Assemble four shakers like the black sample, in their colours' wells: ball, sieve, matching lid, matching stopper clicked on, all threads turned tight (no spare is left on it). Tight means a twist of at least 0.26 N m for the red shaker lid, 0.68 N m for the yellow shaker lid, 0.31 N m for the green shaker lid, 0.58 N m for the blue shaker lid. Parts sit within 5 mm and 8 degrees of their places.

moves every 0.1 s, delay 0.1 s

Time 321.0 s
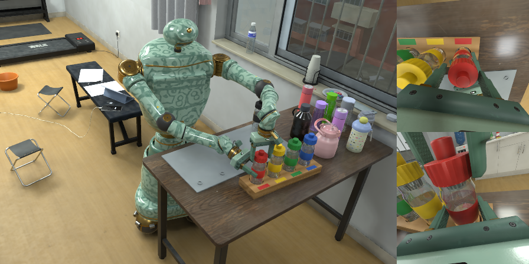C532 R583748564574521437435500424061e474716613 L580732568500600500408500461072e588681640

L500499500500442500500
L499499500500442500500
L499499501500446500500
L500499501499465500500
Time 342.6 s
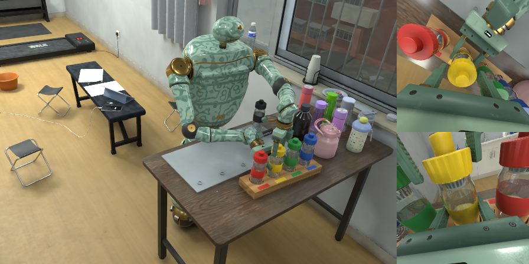C532 R604748576551521417415500448060e503732622 L602730581500600500538500592073e613682652

L500500501500443500500
L499500501500442500500
L499500501500442500500
L500500500500442501500
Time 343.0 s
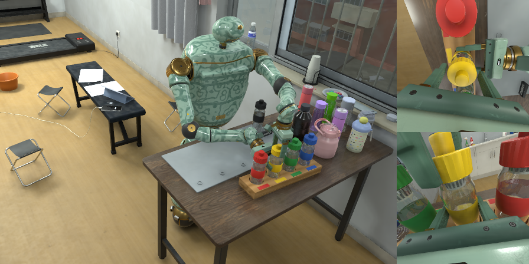C532 R604748576551521417415500448060e503732622 L602730581500600499467501594073e613682652

L500500500500443501500
L500500501501443501500
L500500501501442500500e500493501
L500500500500442500500
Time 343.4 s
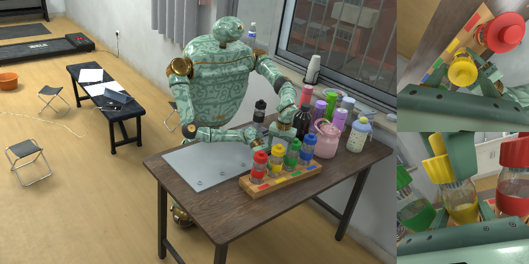C532 R604748576551521417415500448060e503732622 L602730581500600500408500540073e613681652

L500500500500442500500
L500500501500443501500
L499500501500442501500
L500500500500442500500
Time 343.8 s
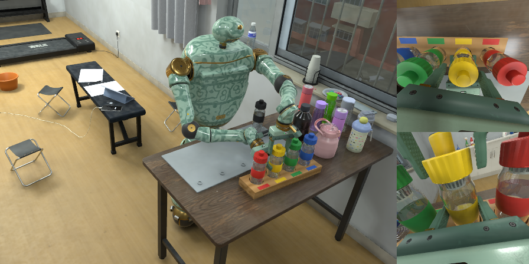C532 R604748576551521417415500448060e503732622 L602731581500600500409500459073e614679652

L500500500500442500500
L500500500500442500500
L500499501500455500500
L500499501500477500500
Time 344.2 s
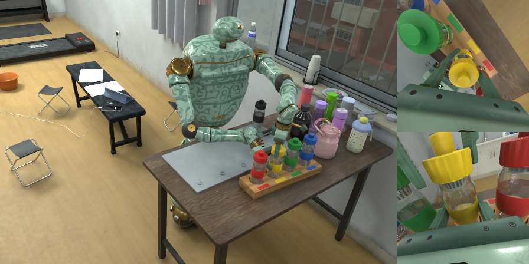C532 R604748576551521417415500448060e503732622 L602731581500600500468500405073e614678652

hold
hold
hold
L500500500500500500460
L500500500500500500460
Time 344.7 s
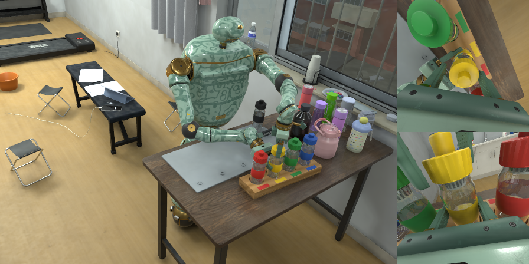C532 R604748576551521417415500448060e503732622 L602731581500600500479500402073e614677652

L499500500500500500460
L500500501500501500490
L500501501500501500490
L500501501500500501490
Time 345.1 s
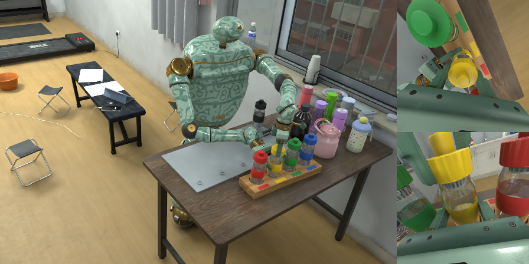C532 R604748576551521417415500448060e503732623 L602731581500600500479500402059e614678652

hold
hold
hold
L500502501
L500502501500512500500
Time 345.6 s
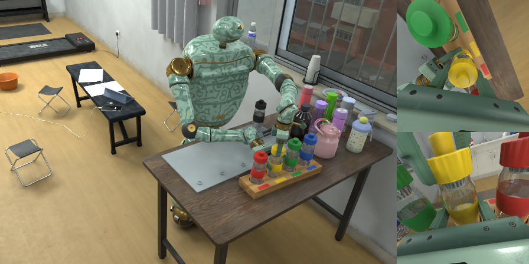C532 R604748576551521417415499448060e503732623 L602731581500600500479500402059e614678652

L500501501500535500500
L500501501501552500500
L500501500501558500500
L500502501500558500500
